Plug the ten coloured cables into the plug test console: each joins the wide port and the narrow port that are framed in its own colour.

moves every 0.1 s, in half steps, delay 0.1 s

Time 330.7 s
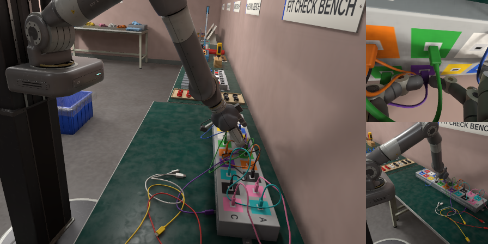C523 R564613481561578517494484598008t500481658i530607671m500513662r470595676e473477447

hold
hold
R500506500t500523485
R500504500t500519488i500504497m500469476r500505497
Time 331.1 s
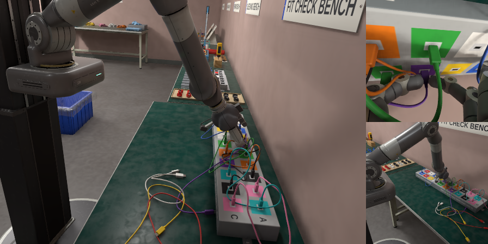C523 R564613481560578517494483598008t500482658i530607671m500513662r470595676e473477447

R500502500t500507495i500510493m500487489r500517491
R498498498t500497500i500517486m500505497r500517491
R483480489t500494500m500509497r500520487
R469458476m500510498r500514490
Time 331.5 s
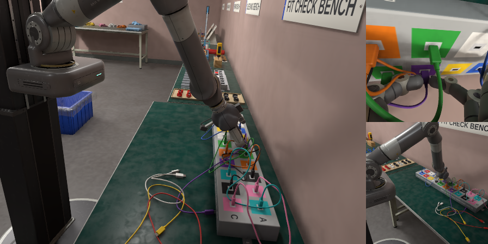C523 R564613481560579517495483598010t500481658i530615665m500514660r470610668e473476447

R459442448t500494500r500511491
R454438428500502500500t500495500i500507494m500503501r500507494
R452438422502510500500m500500501r500504496
R450444431504520500500t500498500i500503497
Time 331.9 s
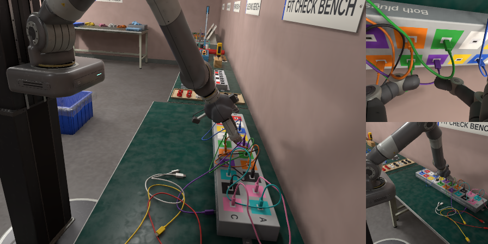C523 R554600469560578516496483598024t500475658i530620661m500523660r470623658e461466440

R452460455506540500500t500501500i500503497e457448526
R453476480508560498500t500502500i500503497e486450567
R453488488510568493500e500464568
R453496484511568489500e507480550
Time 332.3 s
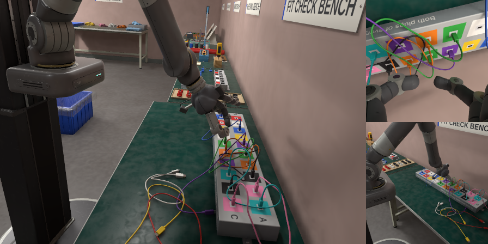C523 R543591460564577499530476592024t500475658i530621660m500522660r470624657e451455443

R455504478513566485500t500501500e511498525
R459508476515564483500i500504496e517510509
R461512474519562479500e522520495
R462514470523560475500e525528483
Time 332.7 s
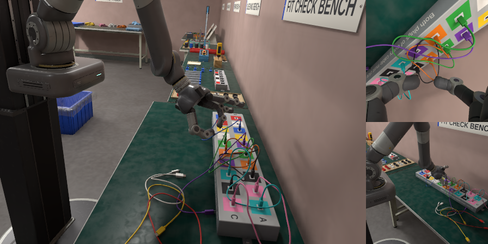C523 R534592454566571475566461564023t500476658i530622659m500522660r470624657e452453449

R464518464525558473500e526536471
R466522462526554471500i500503498
R468524458530552466500
R469526454532548464500
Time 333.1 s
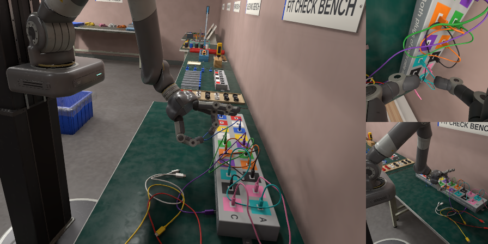C523 R525596445566563460574436521023t500476658i530623658m500522660r470625657e457460442

R473526447536544464500e500554430
R477528445540542464500e486556419
R479528443542538464500e471556413
R483530443544534464500e457556410
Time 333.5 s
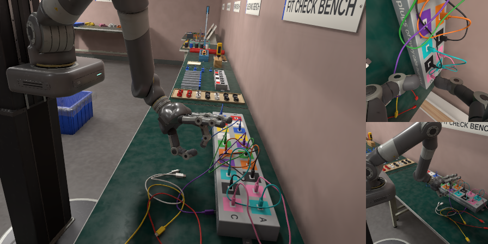C523 R519602432568557454549418471023t500476658i530624657m500522660r470625657e455474423

R485530441546530465500e443554409
R487530439550528465500e427552410
R493528438552526467500e413550414
R497528440554522469500e402546423
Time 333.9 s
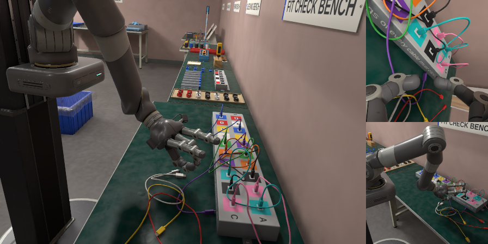C523 R517609418573555459517428433023t500476658i530625657m500522660r470625657e440486403

R499528440559520471500
R501528442561518475500
R505528446559514477500
R509528449553512481500
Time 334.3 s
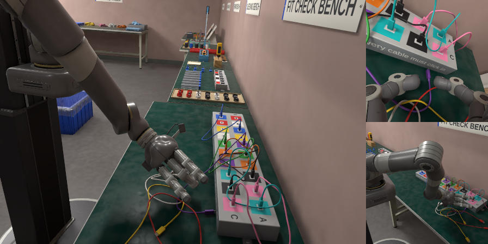C523 R517614407578555471495459409023t500476658i530625657m500522660r470625657e423493393

R512530459537508488500
R513532471522502495500
R509520485
hold
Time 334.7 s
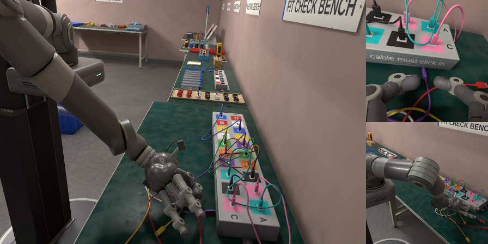C523 R520621399581555480487483402023t500476658i530625657m500522660r470625657e409504387

R500500502500500500500
hold
R502500500
R512504497
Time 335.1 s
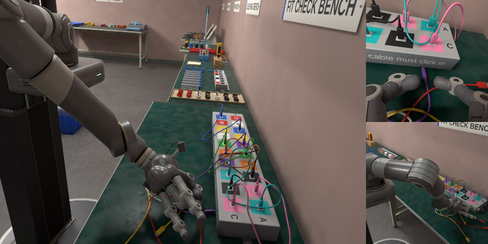C523 R520621399581555480487484402023t500476658i530625657m500522660r470625657e409505386

R522512495
R524518495500502500500
R520520495
R514520499
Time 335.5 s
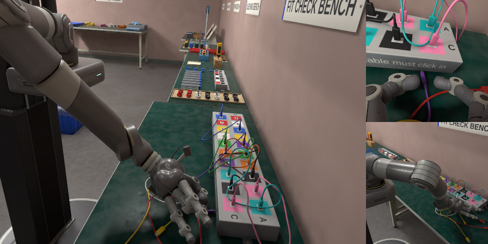C523 R524624398581555480487484402023t500476658i530625657m500522660r470625657e412508386

R506518500
R502514500
R500510500
R500506500
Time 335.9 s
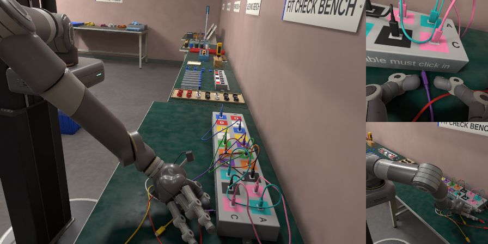C523 R526628398581555480487484402023t500476658i530625657m500522660r470625657e414512386

hold
hold
Rt500504500m500496500
Rm500495500
Rt500504500m500495500
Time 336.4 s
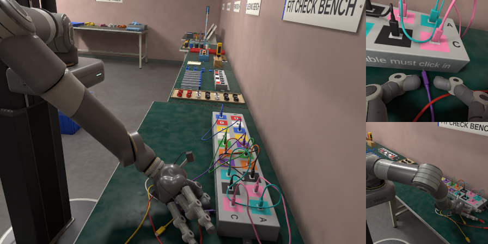C523 R526628398581555480487484402020t500477658i530625657m500520660r470625657e414512386

Rt500504500m500495500
Rm500495500
Rt500504500m500495500
Rt500504500m500495500
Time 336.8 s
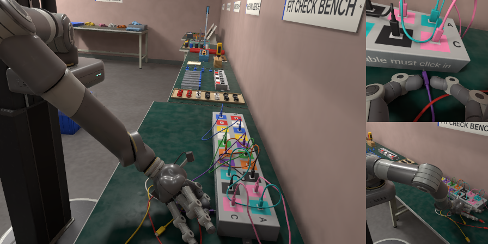C523 R526628398581555480487484402009t500481658i530625657m500514660r470625657e414512386

Rt500504500m500495500
Rt500504500m500500499
Rt500501499i500499501m500498498r500499501
Rt500502498i500495504m500495497r500496504
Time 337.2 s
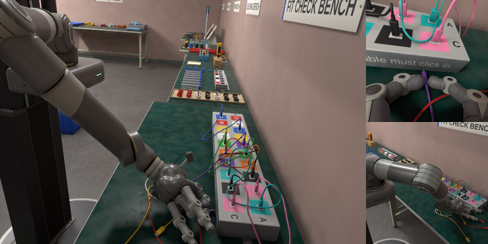C523 R526628398581555480487484402006t500483659i530625657m500512661r470625657e414512386

Rt500503497i500493506m500491496r500493506
Ri500492506m500492496r500493506
Rt500505498i500492506m500493497r500492506
Ri500492506r500492506
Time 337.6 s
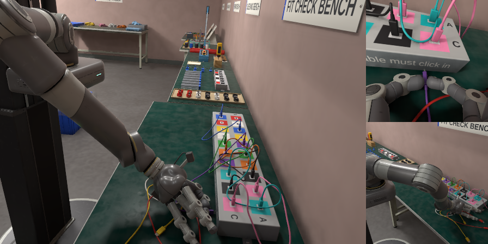C523 R526628398581555480487484402003t500483658i530617663m500509659r470619661e414512386

Ri500492505m500493497r500492506
Ri500492505r500492506
R500502502502500500500i500492505r500492506
R496492504t500509495i500493504m500487493
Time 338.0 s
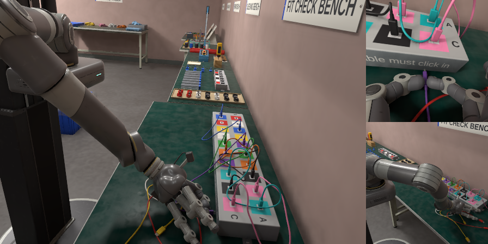C523 R526628398581555479486483402003t500484658i530608669m500509659r470616664e414512386

R486476509t500513492i500493504m500481488r500492505
R479454511508500500500t500514492i500492504m500479487r500492505
R471436514516502501500t500511494i500493504m500484491r500492505
R471432518530506504500t500509495i500493503m500487493r500492505
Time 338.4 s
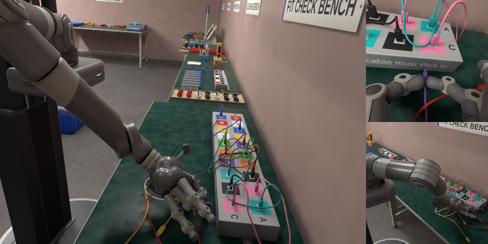C523 R522621400580556481486487402001t500484658i530599674m500509659r470607670e411507387

R475440523549508509500t500510494i500496502m500485491r500492504
R482450529559510515500t500511493m500483489r500495502
R488460533563514519500t500513492m500481488r500497501
R494466536561516523500t500514491m500479486r500496502
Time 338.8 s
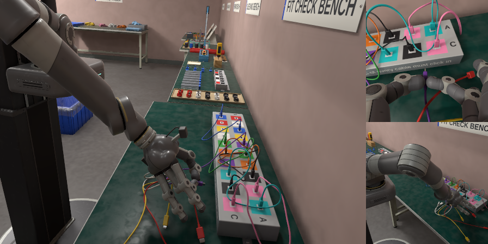C523 R517608406574567498478522405001t500484658i530594676m500509659r470598675e401491390

R496468538560518529500
R500470538558520533500
R502472536554522535500
R506476534550524539500
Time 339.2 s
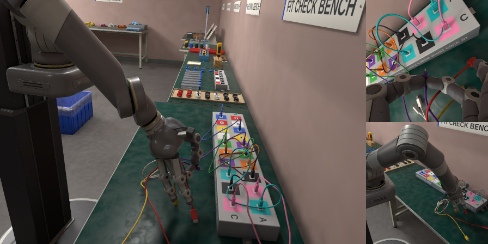C523 R515601416557579523452555432001t500485658i530594676m500509659r470595677e410473400

R512476533546526544500
R518478535542528546500e597460563
R522480535539528548500e595478559
R524484533535530550500e595492557
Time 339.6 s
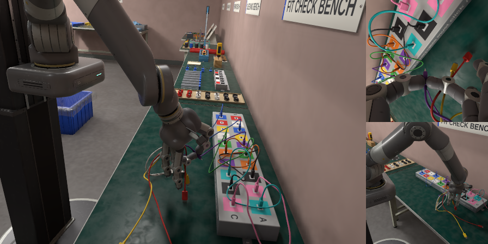C523 R517597423539583539425554460001t500485658i530594676m500509659r470595677e425465410

R530486536531532552500e591506551
R534488540527530555500e589518545
R538488540523530555500e586528543
R544488542519530553500e580536542
